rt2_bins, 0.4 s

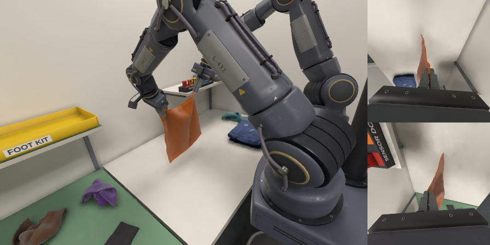R 577 -132 362, 33 33 -88, -93 -2 -36, 2. L 584 101 304, 16 -43 -89, 98 -5 20, 3. Base. Camera 37 527 563, 64 -65 -41, -74 -67 -9

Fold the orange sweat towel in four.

0 130 133 104 135 142 117 245 138 146 138 163 117 131 255 128 128 128
